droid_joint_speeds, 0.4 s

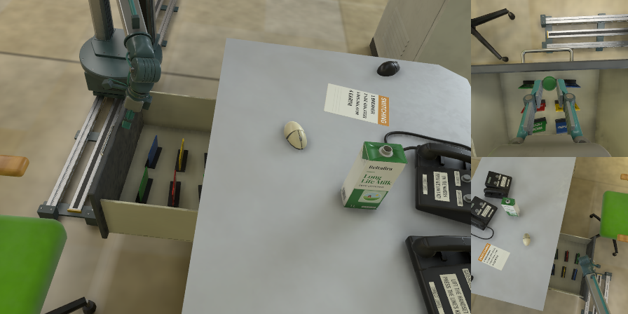R joints -24 72 236 257 -17 -80 119, 872 300 268, 0 -33 -95, -100 0 0, 26. Torso joints 643. Base. Camera 1789 636 1211, -65 2 -76, -8 99 10

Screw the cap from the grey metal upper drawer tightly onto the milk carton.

[-0.02, 0.11, -0.035, -0.035, -0.07, 0.08, -0.58, 1.00, 0.000, 0.000, 0.000, 0.000]
